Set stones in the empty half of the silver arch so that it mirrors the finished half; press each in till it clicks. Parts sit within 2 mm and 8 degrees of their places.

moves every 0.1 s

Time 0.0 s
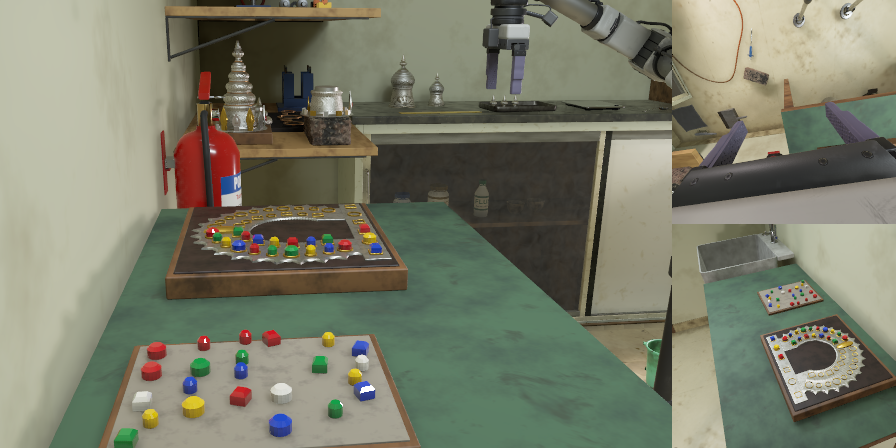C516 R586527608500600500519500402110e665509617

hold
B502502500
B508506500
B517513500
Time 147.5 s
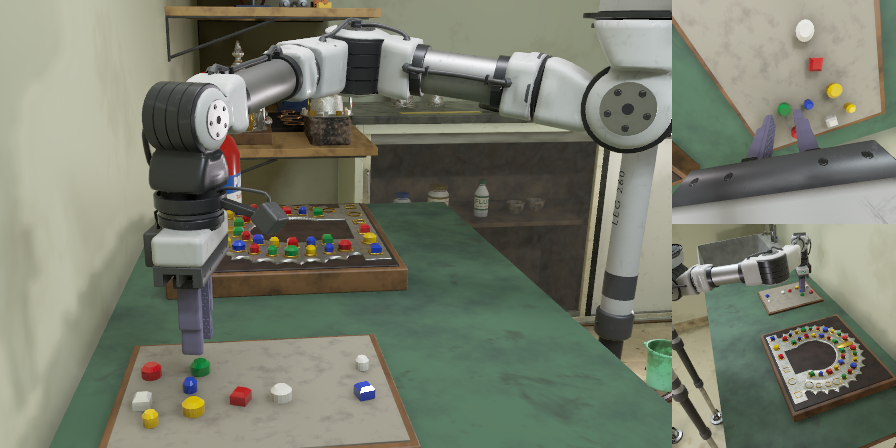C516 R467575413500600500494500400027e507507492

R500508500
R501515500
R501516500
R500511500
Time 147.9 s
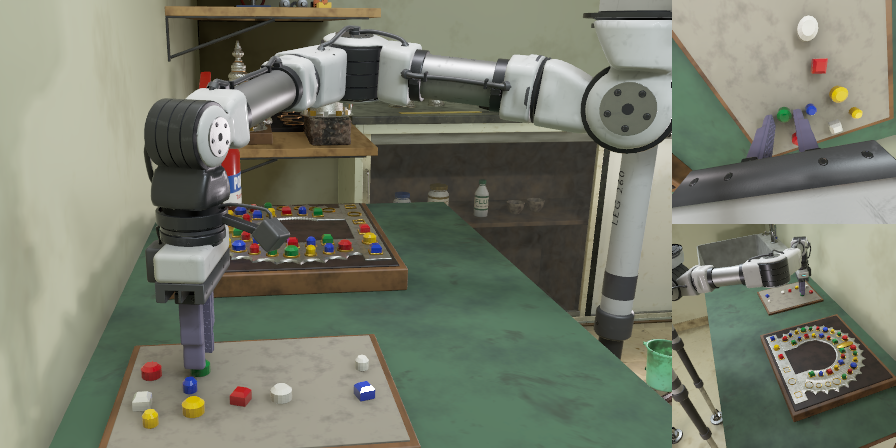C516 R467579413500600499494499400027e507509492

R500507500e499501498
R500504500e500497499
R500502500e500499500
hold
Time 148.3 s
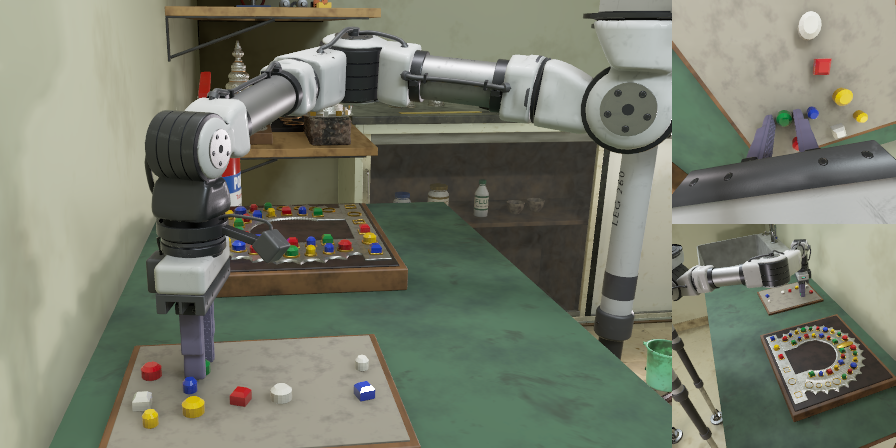C516 R467581413500600500494500400027e507510492

hold
R500500500500500500473
hold
hold
hold
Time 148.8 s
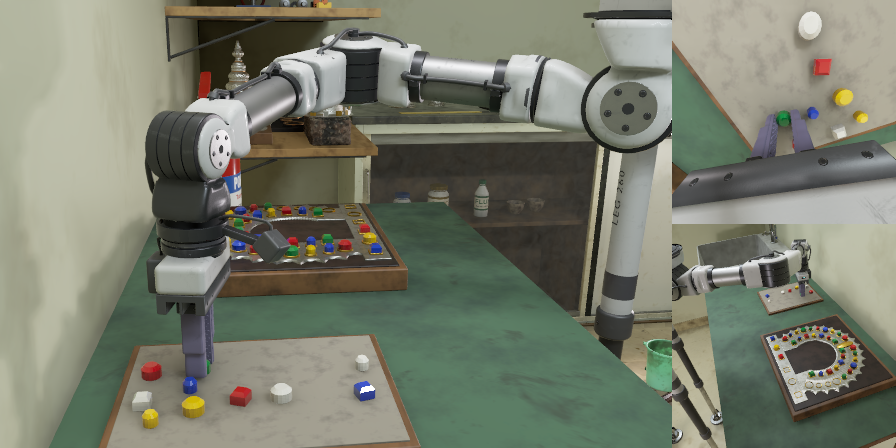C516 R467581413500600500494500400020e507510492

hold
hold
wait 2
R500491500
R500481501
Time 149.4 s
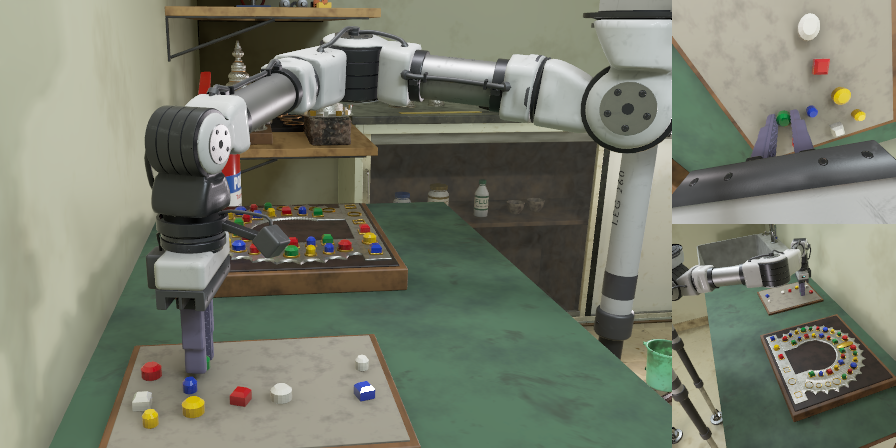C516 R467579413500600500494499400019e507509492

R500469507
R501463517500501500500e509479513
R503469533500502500500e516480526
R505480547e522489537
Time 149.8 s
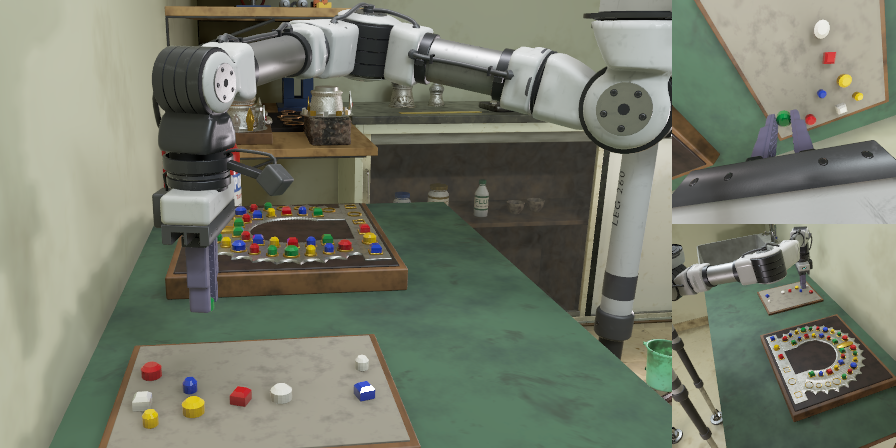C516 R468566423499600500492499400019e511502499

R506491554500502499500e525495540
R505497556e527498539
R505500557501502500500e529498537
R506501557501502500500e531501536
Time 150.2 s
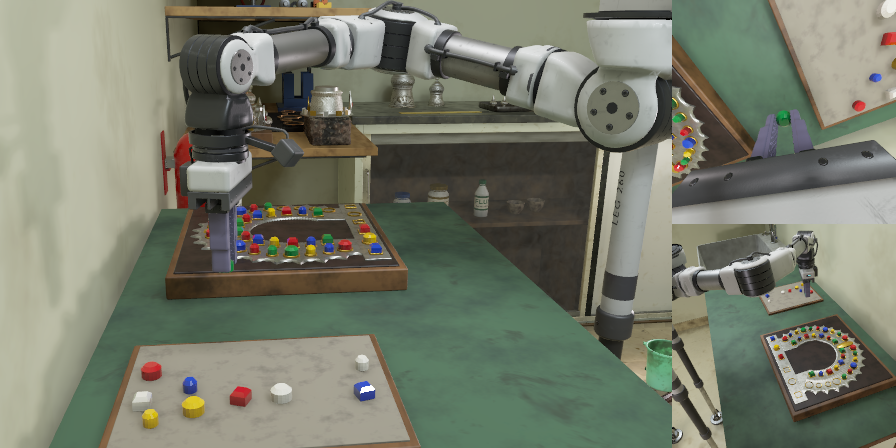C516 R469564447500600500490500401019e522500516

R506501557500502500500e532501533
R505500556500502500500e533500530
R505500556500502500500e533500527
R505500557500502499500e532501524
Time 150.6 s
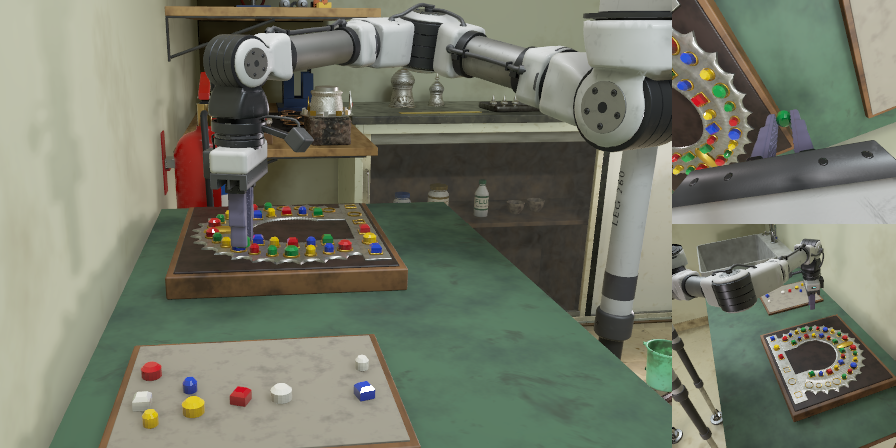C516 R471565471500600499487499401019e536501530

R506500557501502499500e532502522
R506500557501502500500e531502519
R505500556500502500500e531502517
R505500556500502500500e528502514
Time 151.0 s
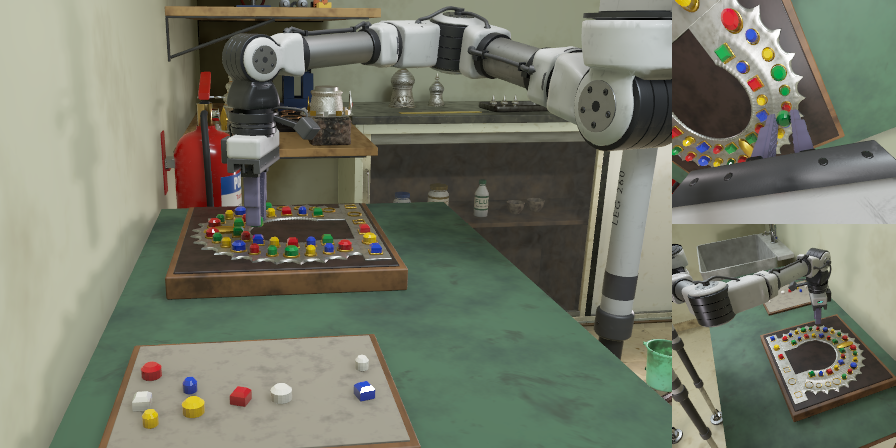C516 R473565496500600499484499401019e549502539

R506500557501502500500e526503512
R506500557501502500500e523503510
R506501556500502500500e523503509
R505501556500502500500e519503507
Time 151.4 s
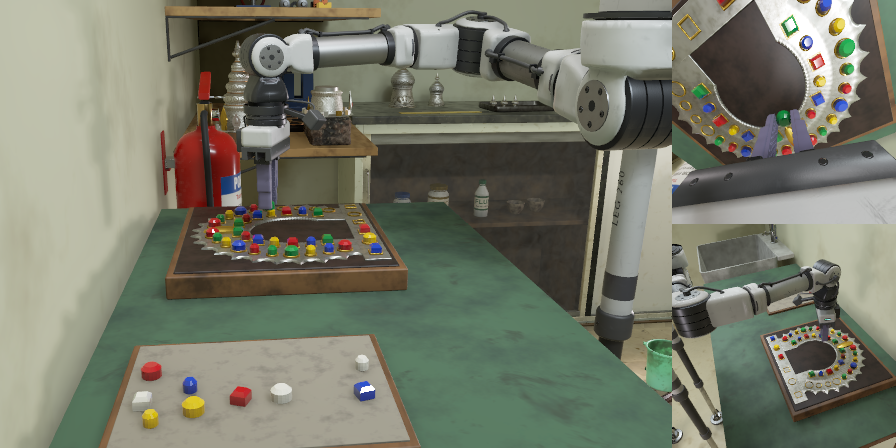C516 R475565520500600499481499402019e559503544

R505500557500502500500e517504506
R506500557501502500500e512502504
R506501556501502500500e509502503
R506503553500502499500
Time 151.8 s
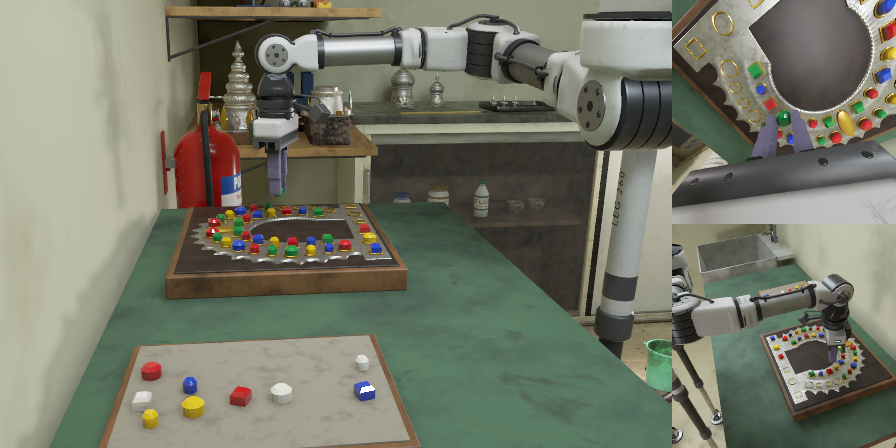C516 R476565544500600500479500402019e565505547

R505506544500502500500
R503510532
R501511517
R500510505
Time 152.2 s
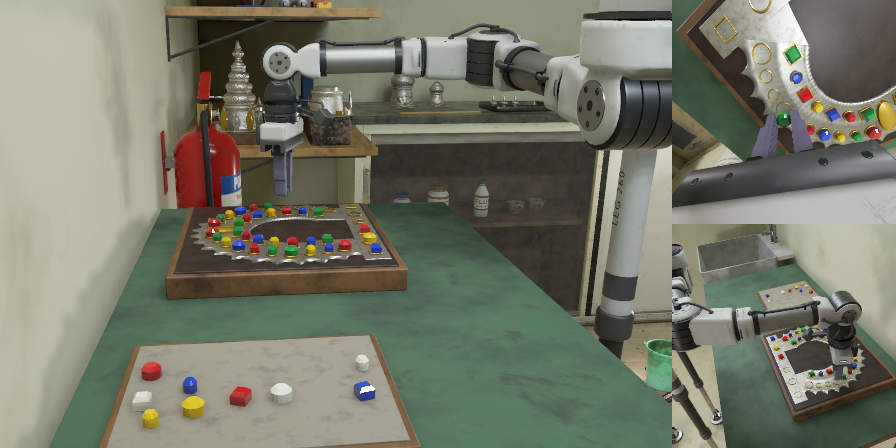C516 R477569556500600499477499403019e566508547

hold
R500501500
hold
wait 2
R500505500
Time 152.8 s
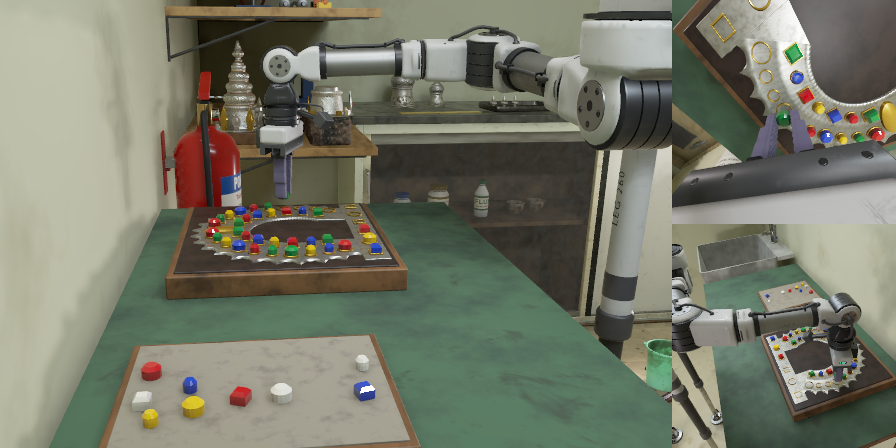C516 R477570556499600500477500403019e566509548

R500509500
R500511500e499501500
R500509500e498501500
R500507500
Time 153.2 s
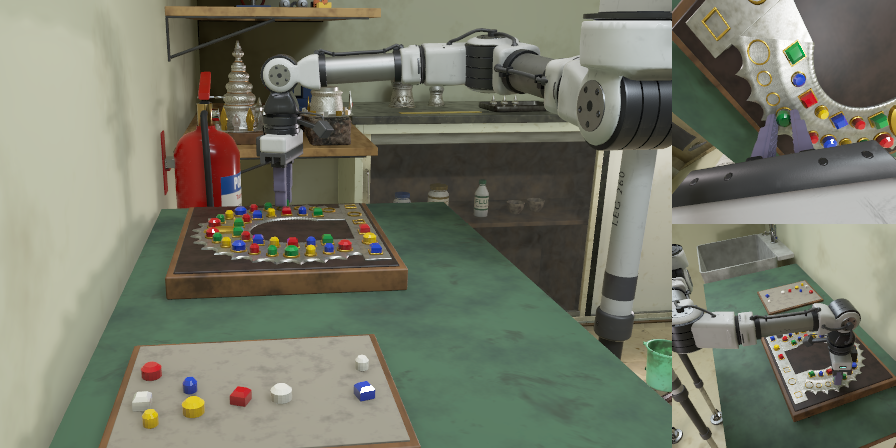C516 R477574556500600500477500403019e566510548

R500507500
R500507500
R500509500
R500510500
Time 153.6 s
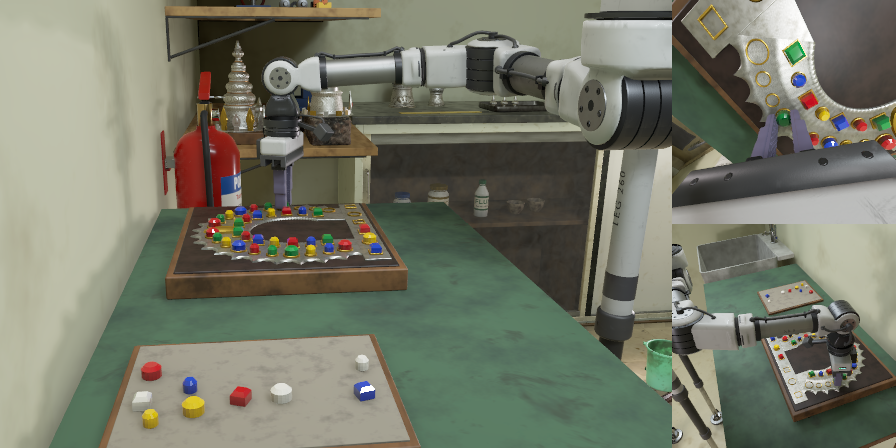C516 R477575556499600500477500403019e566511548

R500511500500500499500
R500511500
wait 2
R500506500
R500502500500500499510
R500501500500500499508
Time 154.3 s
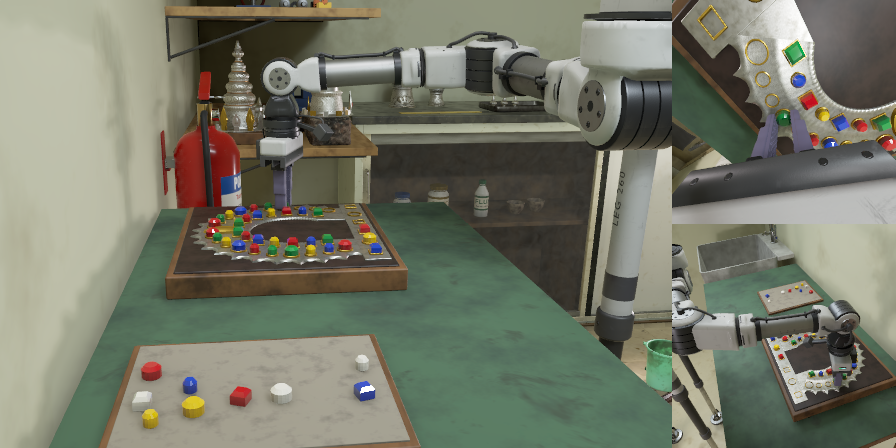C516 R477575556500600500477500403019e566511548

hold
hold
hold
hold
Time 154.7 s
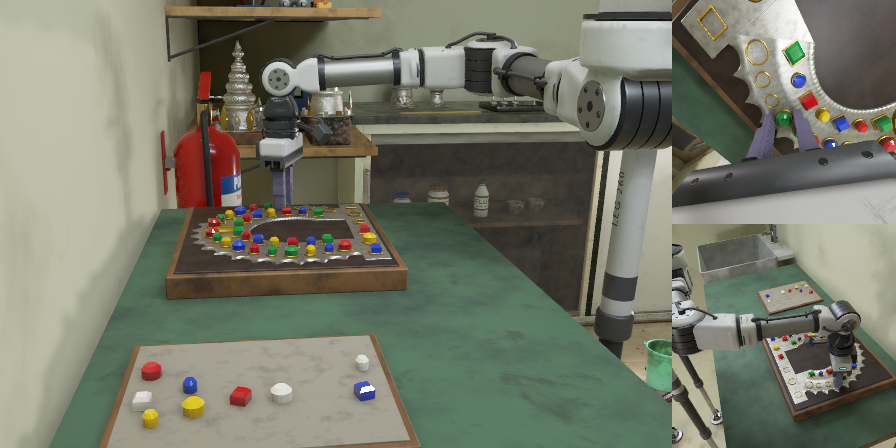C516 R477575556500600500477500403027e566512548

hold
hold
R500491500
R500483497500500500494
R498481483e500488499
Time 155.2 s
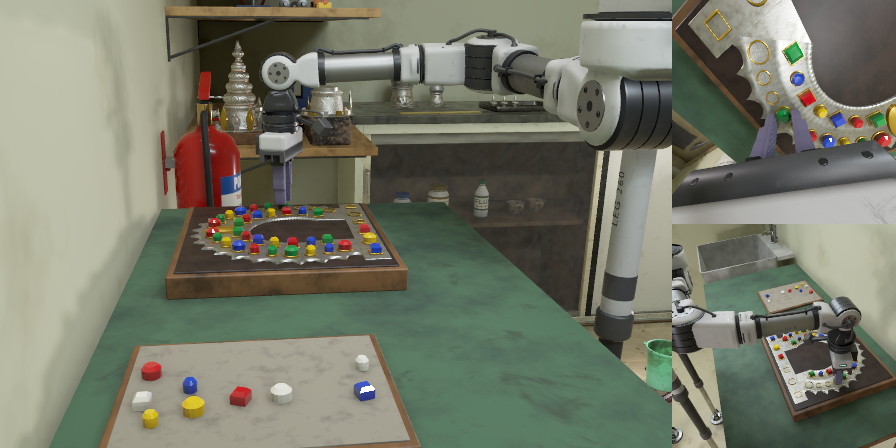C516 R477571555500600500477500403021e566510547

R496485466500501500500e498487498
R493490454500502500500e495489497
R493496447e493494497
R493498445500501500500e488495496
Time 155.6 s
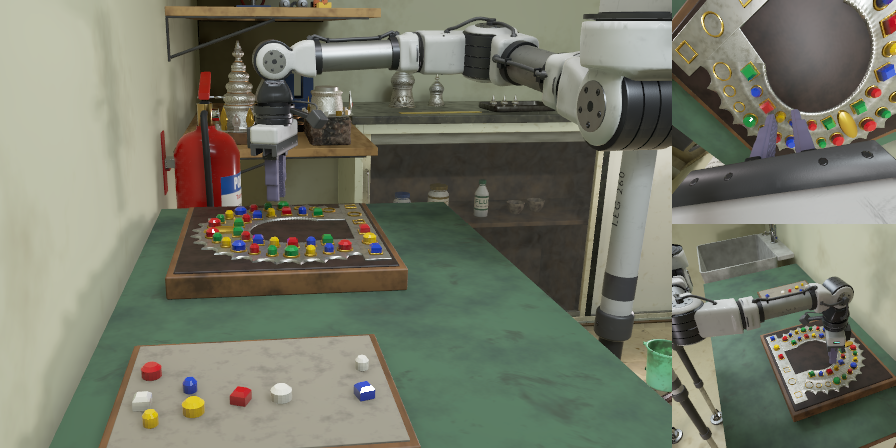C516 R475567537500600500475500403021e564505546

R493500445500502500500e485497495
R493500444499502501500e483497494
R493500444499502501500e481498493
R493500445e477498491
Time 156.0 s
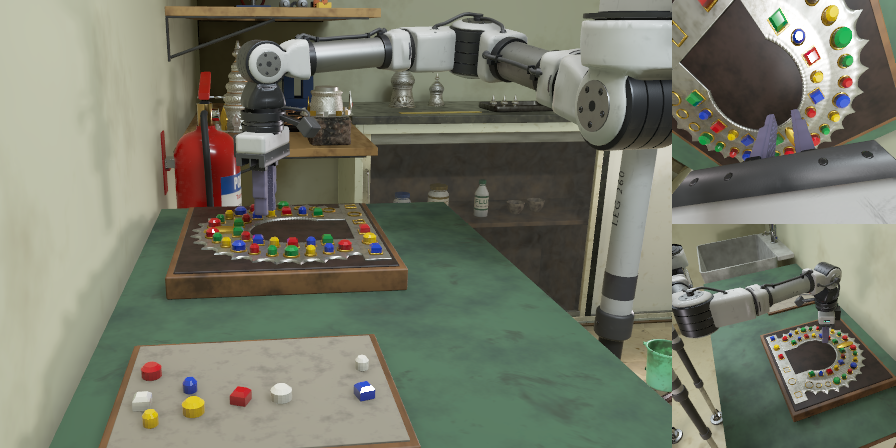C516 R473567513500600500473500404021e557504544

R493500445500501500500e474499489
R493500445500502500500e473497487
R493500444499502500500e470497484
R493500444499502500500e470498483
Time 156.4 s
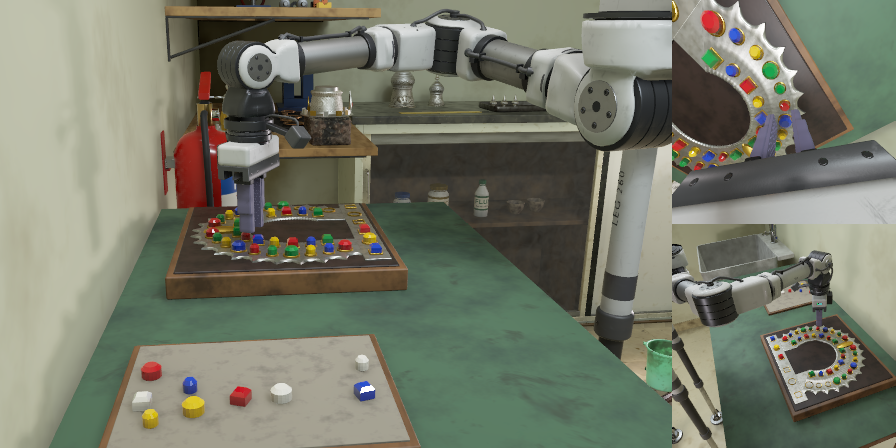C516 R470567490500600500470500405021e546503538

R493500445e468499480
R493500445500501500500e468499478
R493500444500502500500e468497475
R493500444e468499473
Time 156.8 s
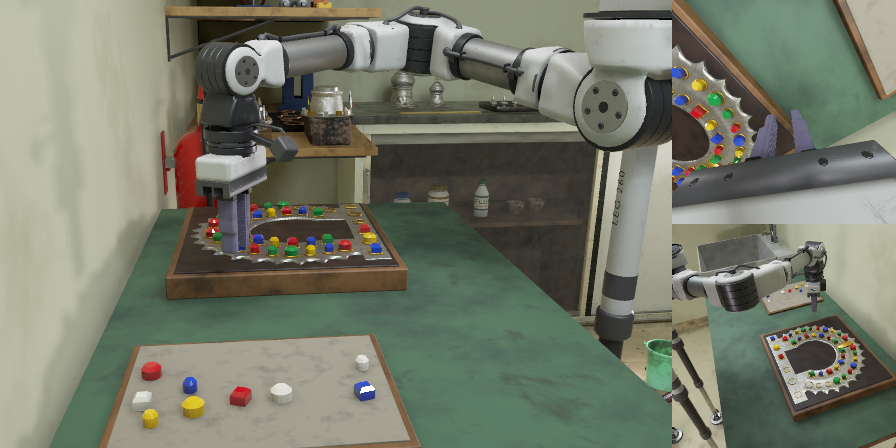C516 R468567466500600500468500405021e532502527

R493500445499501500500e469500471
R493500445499502500500e469501468
R493500445e470500465
R493500444500501501500e471499462
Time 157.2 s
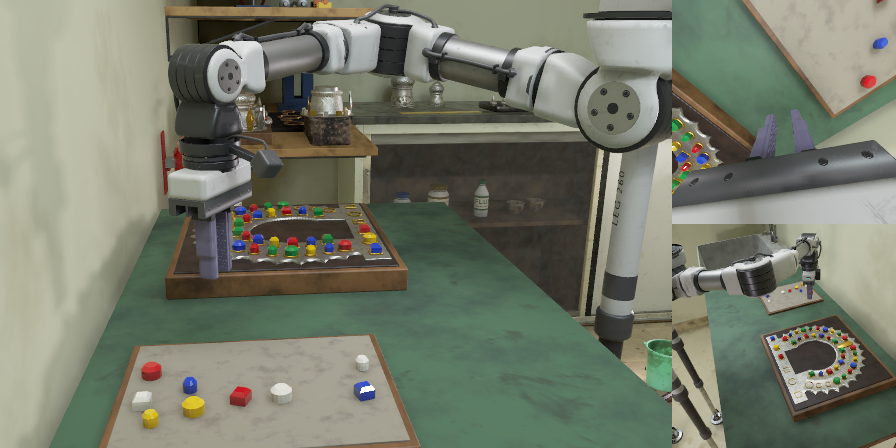C516 R466567442500600500466500406021e519502513

R493500445500502501500e473502461
R493500445e475503459
R493500445500501500500e477502456
R493500445500502500500e480502455
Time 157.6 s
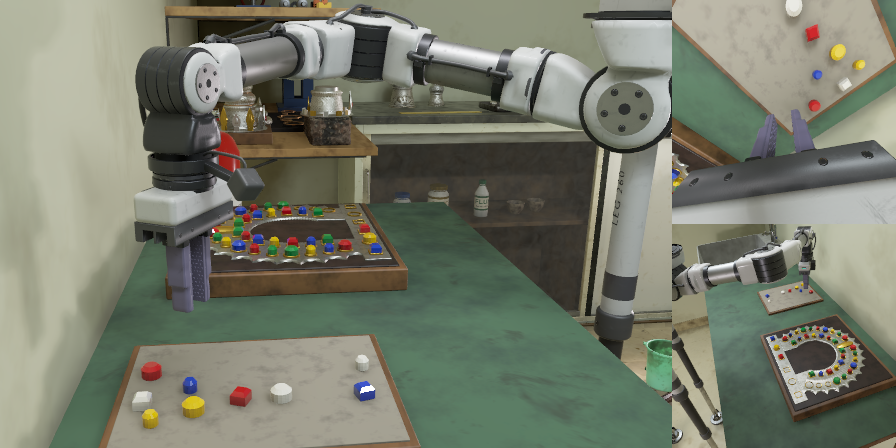C516 R464567418500600500464500407021e509502495

R493501445e482502452
R493503445
R494505448499501501500
R496512461500502501500
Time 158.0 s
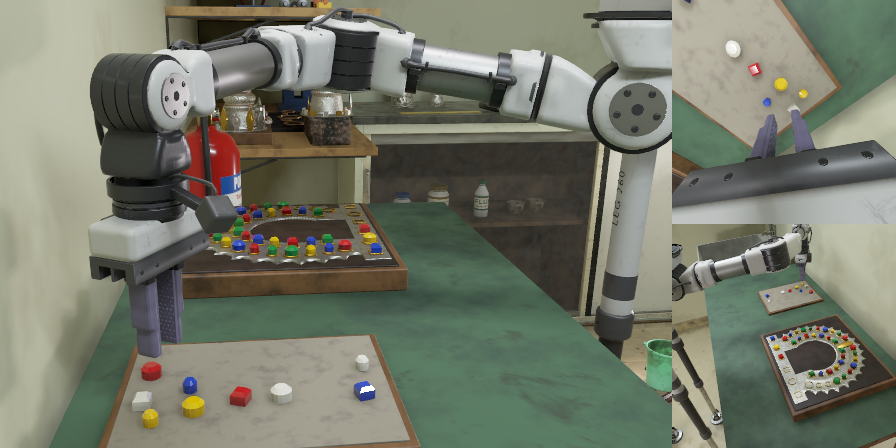C516 R461568395500600500462500408021e503505474

R497518476
R498517489e498507489
R499511497499500500500e499503497
R500505500
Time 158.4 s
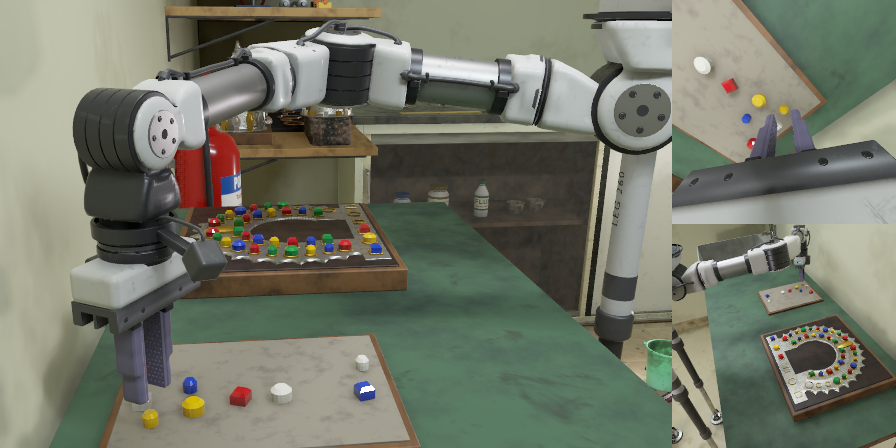C516 R461574388500600500460500408021e502508467

hold
hold
hold
hold
R500507500
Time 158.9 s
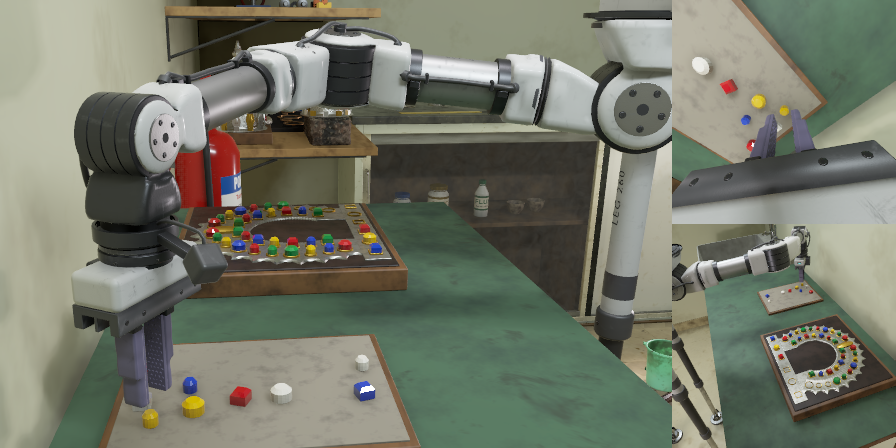C516 R461575388500600500460500408021e502508467

R500514500
R500515500
R500511500
R500507500
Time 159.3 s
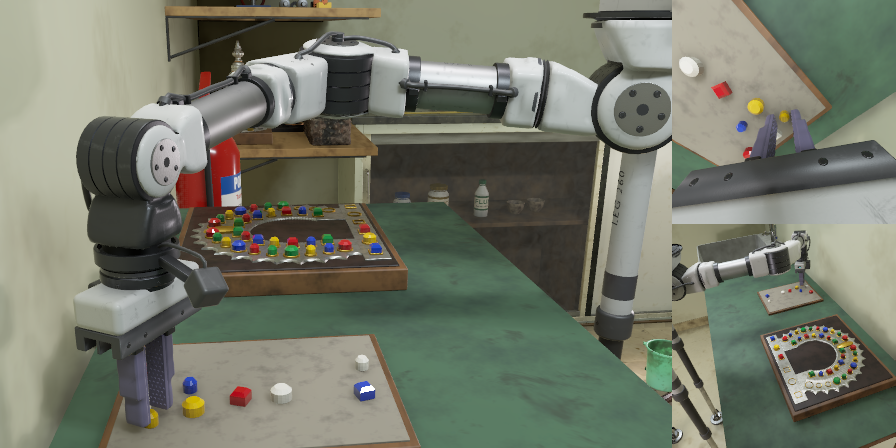C516 R461580388500600500460500408021e501511467

R500504500
hold
hold
R500500500500500500479
hold
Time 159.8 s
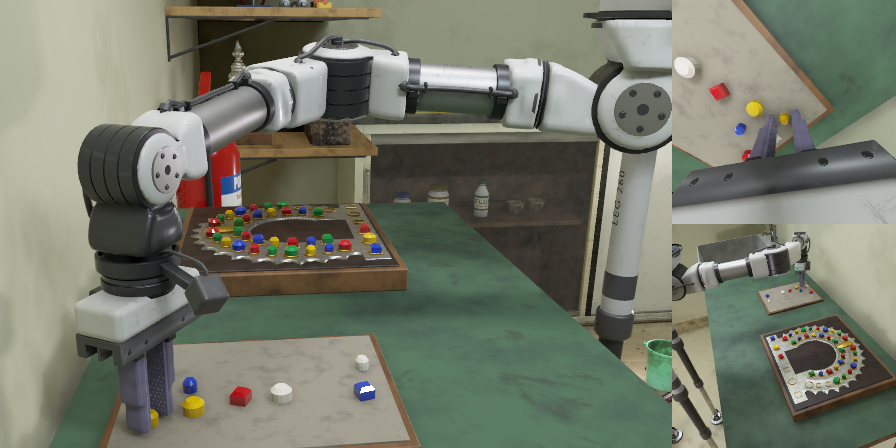C516 R461581388500600500460500408021e501512467

hold
hold
hold
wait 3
R500492500
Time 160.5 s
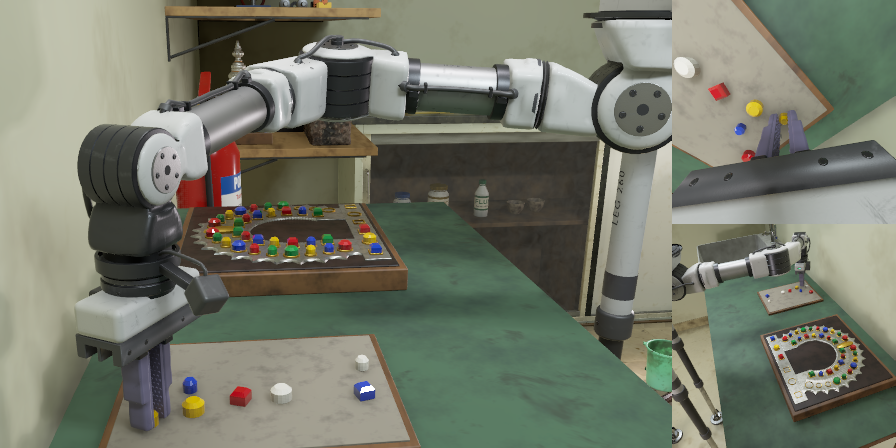C516 R461581388500600500460500408013e501512467

R500482501
R501471506e502482505
R502465514500499500500
R505469529
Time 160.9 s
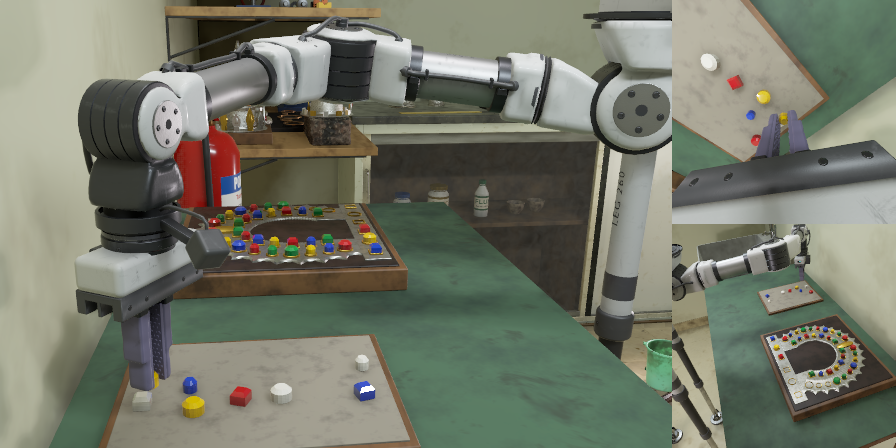C516 R461570391500600500461500408013e502506470

R507478542500498500500
R508489551e513491546
R508496553500498499500e516492546
R509500553e519495546
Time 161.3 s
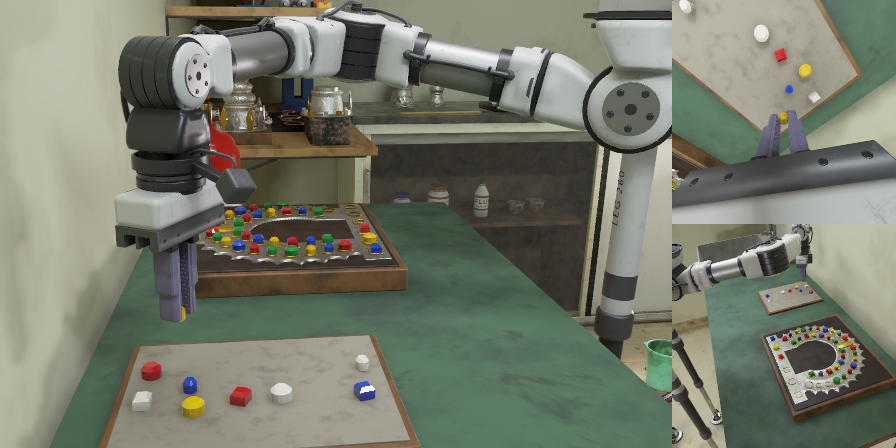C516 R464564411499600500463499407013e507501489

R509501554500499499500e521499545
R509500554500499500500e524498544
R509500553500498500500e526498541
R509500553e527499538
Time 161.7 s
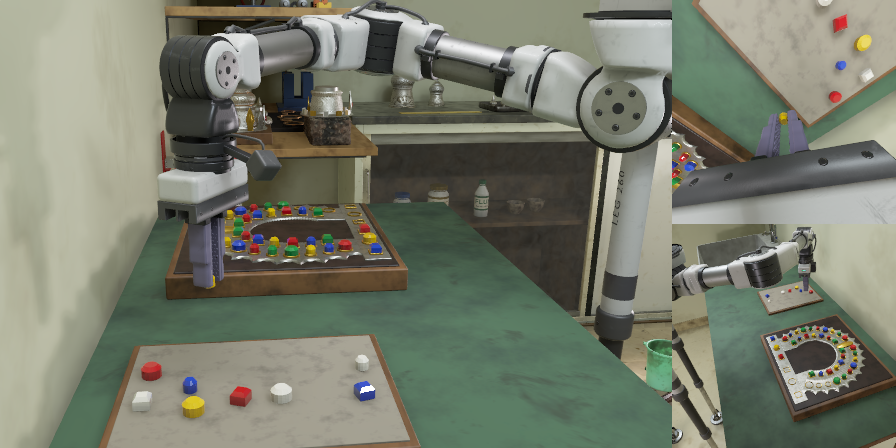C516 R467564434499600499465499406013e517500509

R509500553501498499500e529499536
R509500554e530501534
R509500554500499500500e532501532
R509500554500499500500e533501530
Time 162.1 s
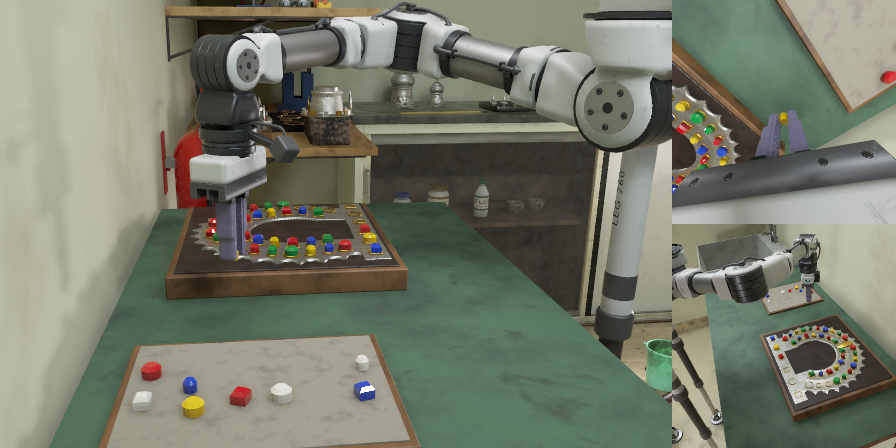C516 R470564457500600499467499406013e529501525

R509500553500498500500e533502527
R508500553e533501524
R509501554501498500500e533500521
R509500554
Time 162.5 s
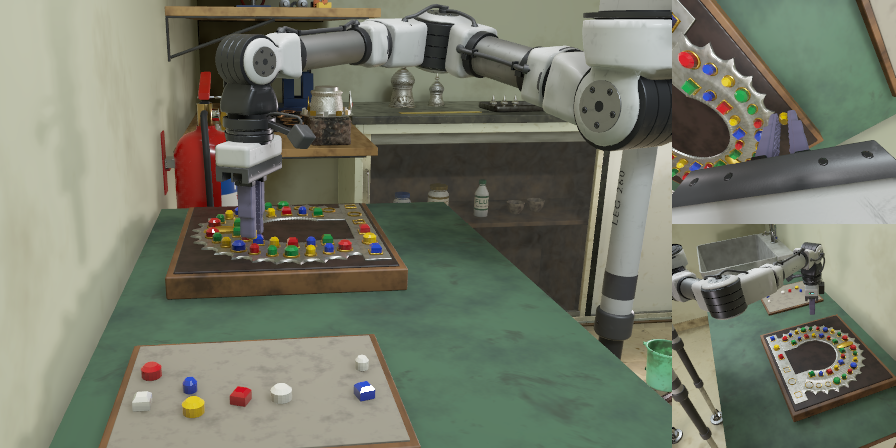C516 R473565480499600500470499405013e544501536

R509500553500499499500
R509500553500499499500e531503515
R509501554500498500500e531501513
R509500554501498500500e528502511
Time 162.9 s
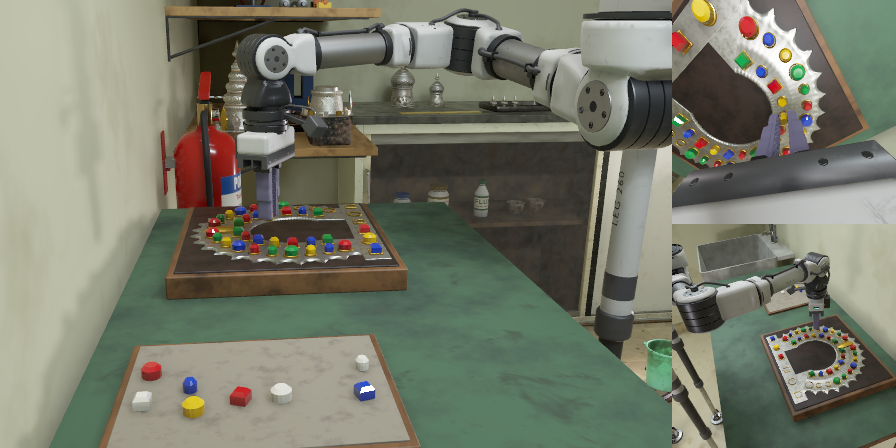C516 R477565503500600499472499404013e557503543

R509500554e525503509
R509500553500499500500e522502507
R509501553500498500500e521503506
R509500553e518504505
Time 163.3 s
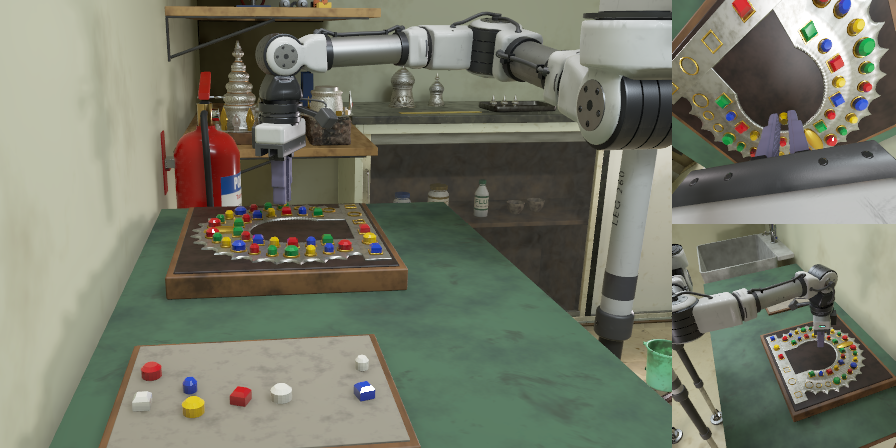C516 R480565526500600499474499403013e567504547

R509500553501499500500e515504504
R509501553501498500500e512503503
R509503551e509503502
R507507540500499500500
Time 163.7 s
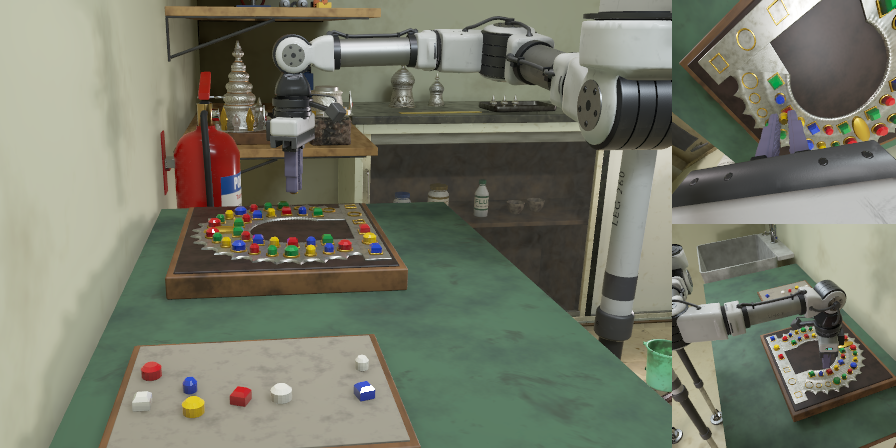C516 R483565549500600500477500403013e572506549

R505510528
R502511514
R500509504
R499505500
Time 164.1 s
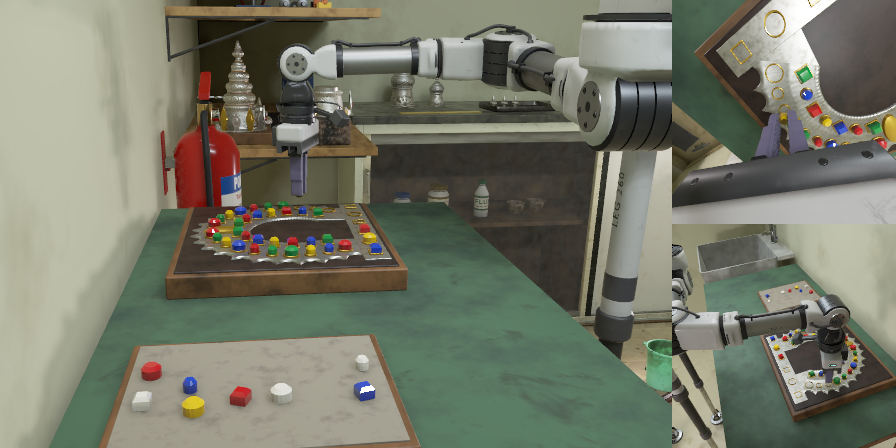C516 R484569557500600500477499403013e573509549

hold
hold
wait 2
R500504500
R501509500
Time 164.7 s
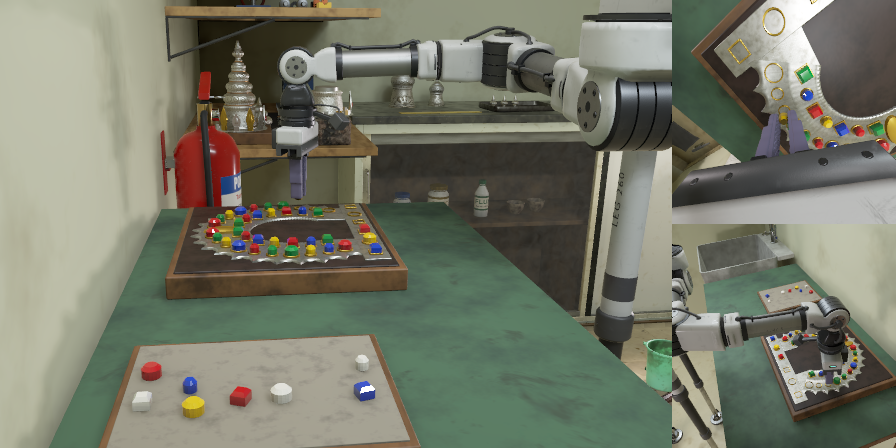C516 R484571557500600500477500403013e573509549

R501511499
R500509499
R500508500
R500507500
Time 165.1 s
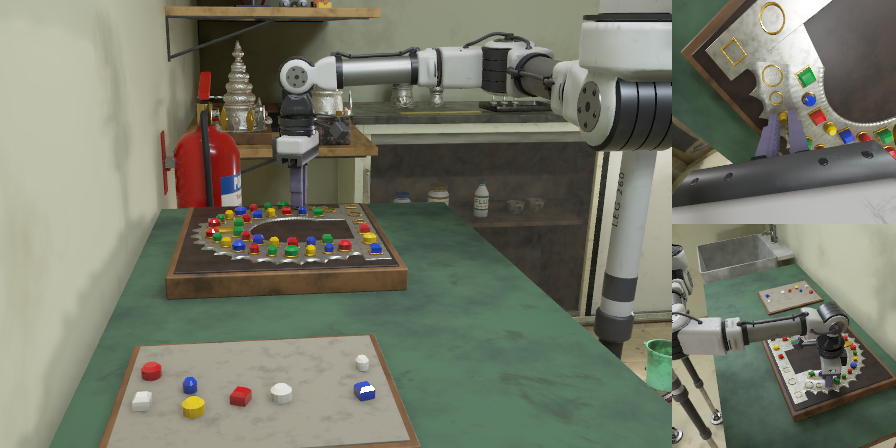C516 R484574557500600500477500403013e573512549

R500507500
R500509500
R500510500
R500511500e499500500
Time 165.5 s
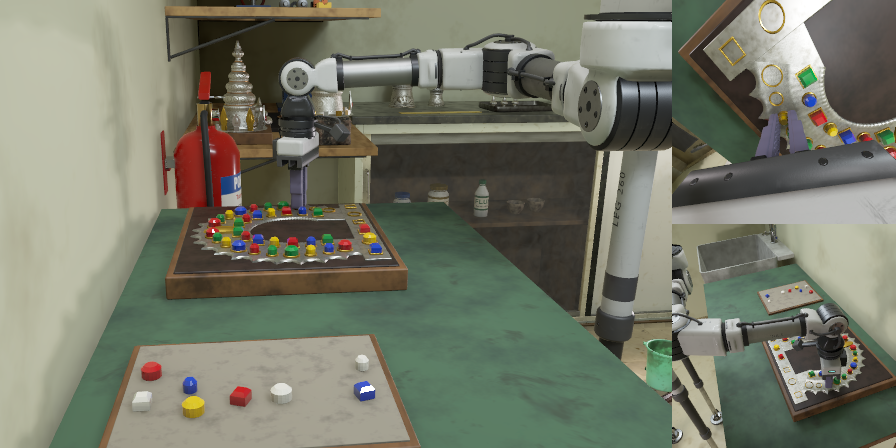C516 R484575557499600500477500403013e573512550

Re498500500
hold
hold
hold
R500505500
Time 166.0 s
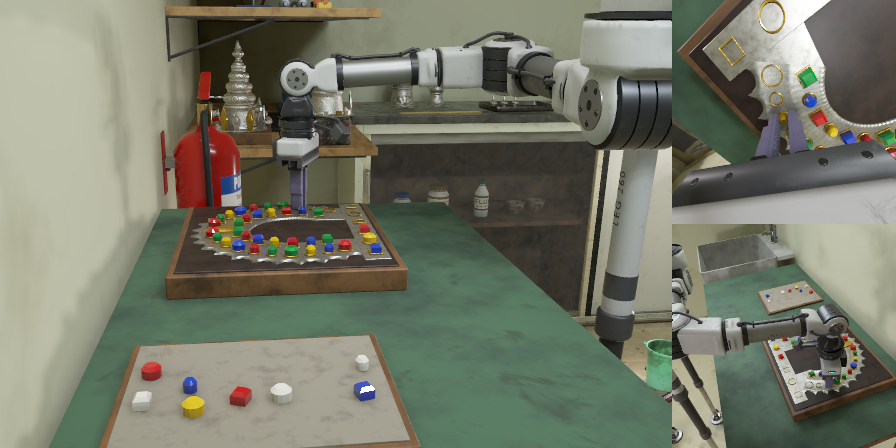C516 R484575557499600500477499403013e573512549

R500502500500500499510
R500501500500500499509
hold
hold
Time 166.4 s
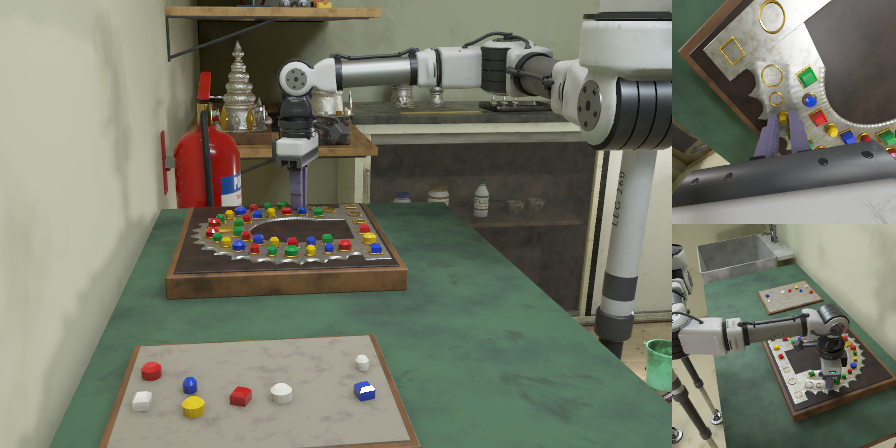C516 R484575557500600500477500403021e573512549

hold
hold
hold
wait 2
R500492500
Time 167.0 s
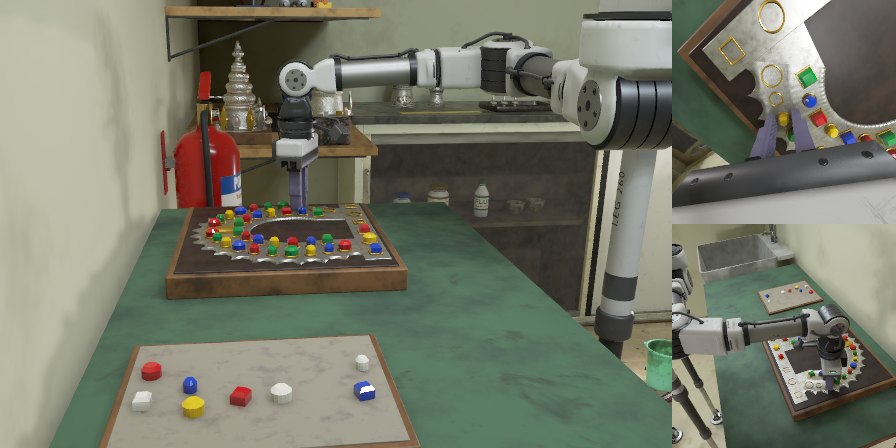C516 R484575557500600500477500403022e573512549

R500484498
R498480484
R495483468500499500500e497487498
R493489455
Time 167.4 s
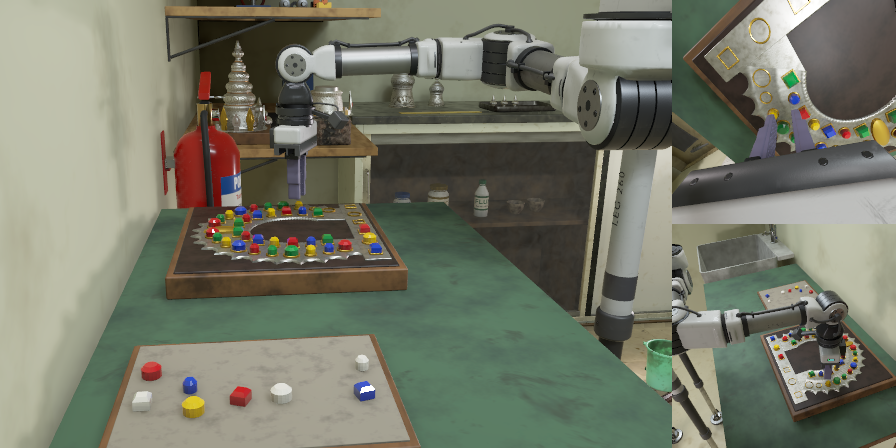C516 R483568550500600500477500403022e572508549

R493495448500499500500
R492499445e487496497
R492500445500499500500e484496496
R492500445e481497495
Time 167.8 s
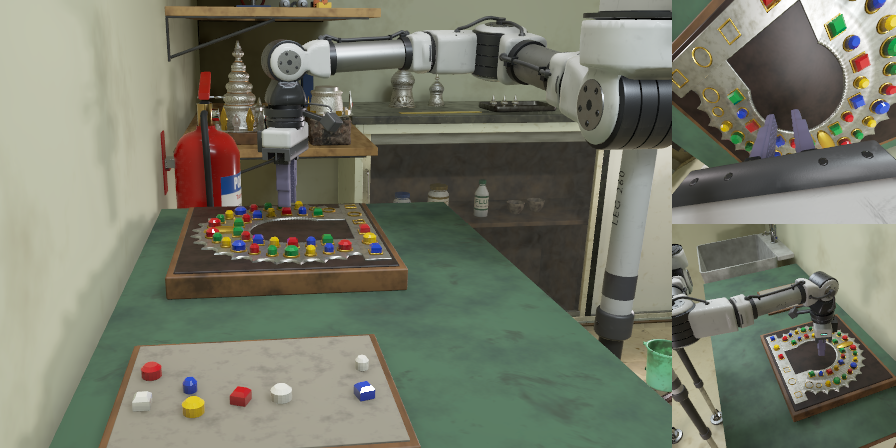C516 R481567527500600500479500402022e567505547

R492500445499499500500e479498494
R492499446e478496493
R492500446500499501500e474498491
R491500445e471499489
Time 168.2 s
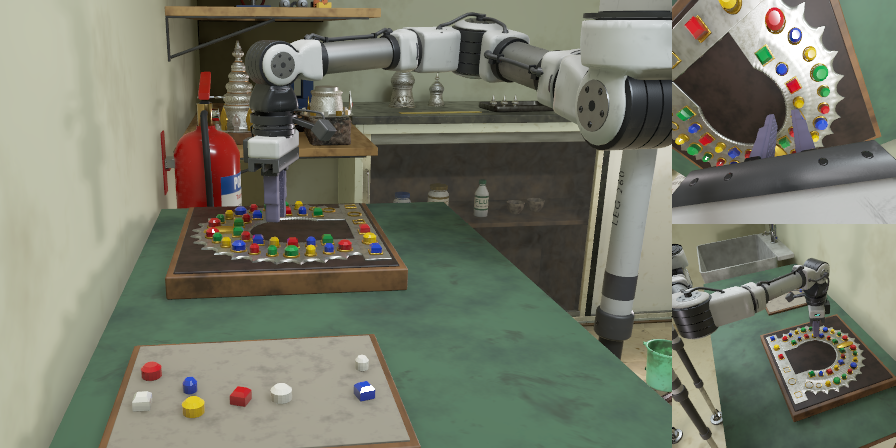C516 R478567504500600500480500402022e558504544

R492500445499499500500e470498487
R492500445e467498484
R492500445500499500500e466498482
R492500445e465498479
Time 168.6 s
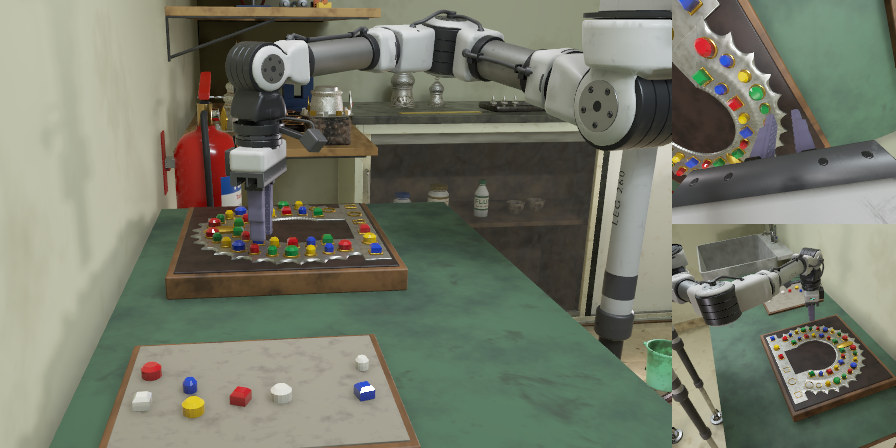C516 R475567480500600500481500402022e544503537

R492500446500499500500e465500477
R492500446499499500500e466500475
R492500445499499500500e466499472
R492500445500499500500e466498468
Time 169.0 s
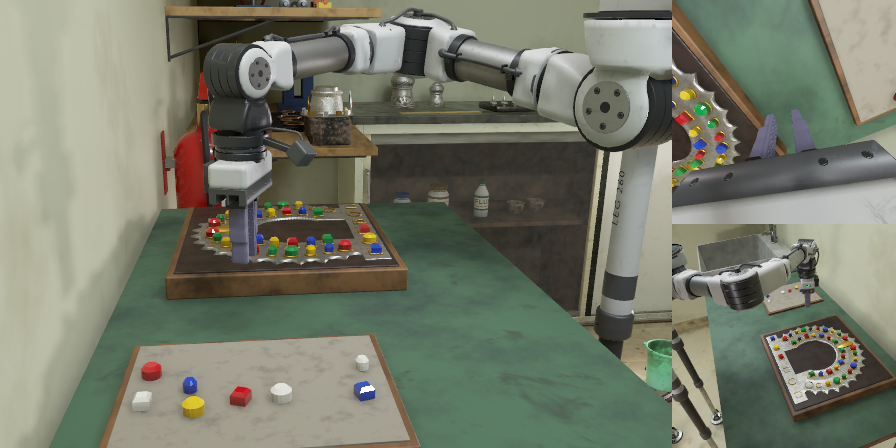C516 R472567456500600500482500402022e529503525

R492500445500499500500e467500466
R492500445e469501464
R493500446500499501500e471500462
R493500446500498501500e473501460
